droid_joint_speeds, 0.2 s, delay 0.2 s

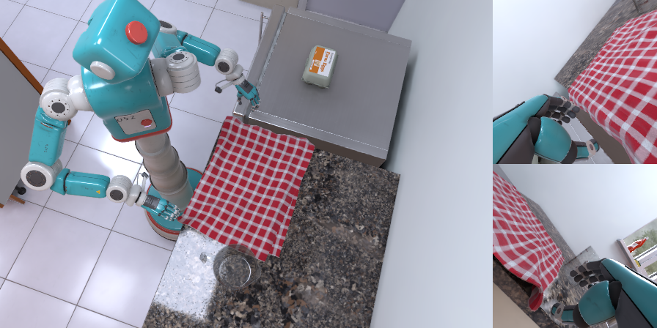R joints 34 40 -76 112 3 -23 42, 289 23 991, 28 38 -88, 52 71 47, 38, tips 10 7 82, 14 55 83, 3 55 83, -8 55 80, -18 56 72. L joints -67 -14 62 133 73 -43 -17, 21 330 1012, 18 -5 -98, -72 -69 -10, 38, tips 10 -7 82, 14 -55 83, 3 -55 83, -8 -55 80, -18 -56 72. Torso joints 520. Camera 614 129 2122, -34 12 -93, 27 96 3

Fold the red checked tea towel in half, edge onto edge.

[0.32, 0.04, -0.23, 0.08, 0.26, -0.09, -0.10, 0.41, 0.000, 0.000, 0.000, 0.000, 0.000, 0.000, 0.000, 0.000, 0.000, 0.000, 0.000, 0.000, 0.000, 0.000, 0.000, 0.07, 0.20, 0.03, 0.13, -0.39, -0.11, 0.49, 0.40, 0.000, 0.000, 0.000, 0.000, 0.000, 0.000, 0.000, 0.000, 0.000, 0.000, 0.000, 0.000, 0.000, 0.000, 0.000, -0.001]
